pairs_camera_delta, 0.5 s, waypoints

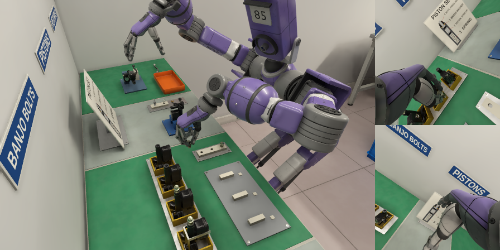R -146 -249 866, 4 80 59, -94 24 -26, 96, tips 15 -12 123, 21 106 124, 4 106 125, -13 107 122. L 7 56 839, 5 88 48, 100 -6 1, 6, tips 15 -37 124, 25 -61 126, 6 -55 125, -10 -43 55. Base. Camera 1491, -4 -80 -59

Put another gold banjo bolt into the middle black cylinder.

R: position x=+0 y=+1 z=+0 | L: position x=-49 y=+18 z=-56 rotation rx=-0.9 ry=-17.4 rz=-13.2 grip=-6 thumb thumb_x=+1 thumb_y=-14 thumb_z=-5 index index_x=-3 index_y=+10 index_z=-3 middle middle_x=+0 middle_y=+3 middle_z=-2 ring ring_x=+0 ring_y=+0 ring_z=+0 | base forward=+0 left=+0 turn_left=+0.0
